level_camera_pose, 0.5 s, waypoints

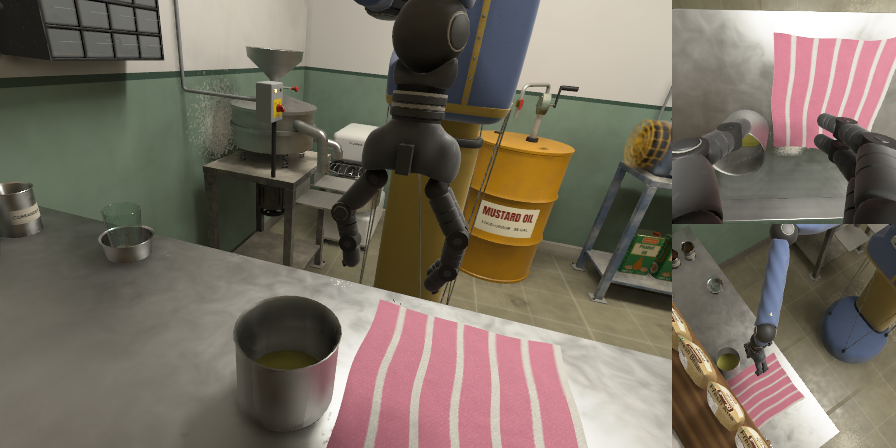R 95 239 402, -1 99 -10, 94 -3 -34, 86, tips 0 -55 176, 15 53 178, -15 53 178. Camera 1288, 4 43 90, 100 -9 0
R524560350499599490594497466086t500500500i500500500m500500500

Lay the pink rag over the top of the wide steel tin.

R530577346499599489594497466086i500501500
